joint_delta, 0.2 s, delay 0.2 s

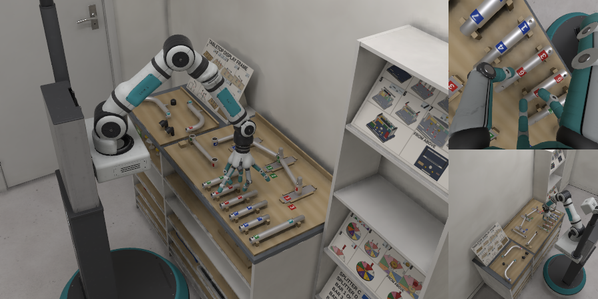R joints 14 40 110 -18 37 -94, 505 -161 97, -14 -16 -98, -10 98 -15, 59, tips 0 -38 147, 113 -36 129, 22 31 147, -22 30 146, -112 -36 129. Torso joints 719. Base. Camera -228 -1590 1488, 34 72 -60, 91 -42 1

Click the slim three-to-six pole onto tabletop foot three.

R501516499486488505501t500500500i499500501m500500500r500500500l500500500
